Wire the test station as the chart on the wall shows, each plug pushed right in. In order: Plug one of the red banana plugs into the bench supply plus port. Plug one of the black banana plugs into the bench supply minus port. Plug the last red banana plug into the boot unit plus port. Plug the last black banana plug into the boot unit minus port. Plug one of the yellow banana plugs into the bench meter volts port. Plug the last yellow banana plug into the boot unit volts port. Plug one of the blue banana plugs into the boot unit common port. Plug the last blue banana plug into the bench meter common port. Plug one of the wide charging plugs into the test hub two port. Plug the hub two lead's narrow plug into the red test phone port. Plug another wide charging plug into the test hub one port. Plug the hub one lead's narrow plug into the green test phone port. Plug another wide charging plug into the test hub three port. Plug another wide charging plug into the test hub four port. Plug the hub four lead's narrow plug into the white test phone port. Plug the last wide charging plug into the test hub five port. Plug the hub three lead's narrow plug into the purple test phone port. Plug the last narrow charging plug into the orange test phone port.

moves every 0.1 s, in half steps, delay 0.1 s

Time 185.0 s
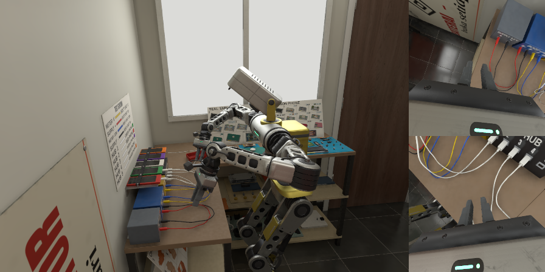C520 R484661592470579446412500548019e551605672 L484633445458590491478500597021e571592417

R546518501492468502500
R540538501492472502500
R524550503496482501500
R511550501498492501500
R502530499
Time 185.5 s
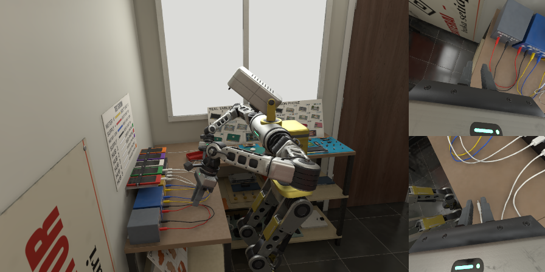C520 R495667593484574435403500524019e556606674 L484633445458590491478500597021e571592417

hold
R500500500
hold
hold
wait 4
R498516499502500499500
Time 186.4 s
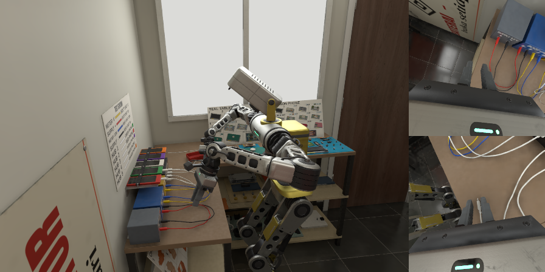C520 R495671593485574434403500523019e555606673 L484633445458590491478500597021e571592417

R498532499504498499500
R499538498504500499500
R500534500
R500520500
hold
